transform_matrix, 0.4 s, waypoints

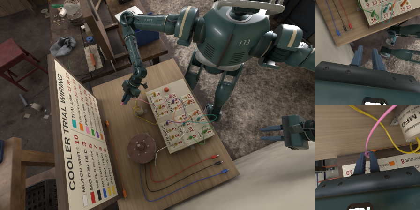R 458 -436 829, 68 -31 -67, 45 89 4, 12. L 419 263 980, 9 -51 -85, -98 -19 0, 25. Base. Camera 698 -46 1598, -35 -23 -91, -40 91 -8
right matrix: -0.584 0.447 0.677 0.458 0.325 0.894 -0.310 -0.436 -0.744 0.038 -0.667 0.829; gripper: 0.012
left matrix: 0.161 -0.982 0.094 0.419 -0.839 -0.187 -0.511 0.263 0.520 0.004 -0.854 0.980; gripper: 0.025
base: 0.000 0.000 0.000

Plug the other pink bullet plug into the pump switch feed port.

right matrix: -0.627 0.467 0.624 0.418 0.397 0.880 -0.259 -0.357 -0.670 0.085 -0.737 0.943; gripper: 0.000
left matrix: 0.161 -0.982 0.094 0.420 -0.839 -0.187 -0.511 0.263 0.520 0.004 -0.854 0.980
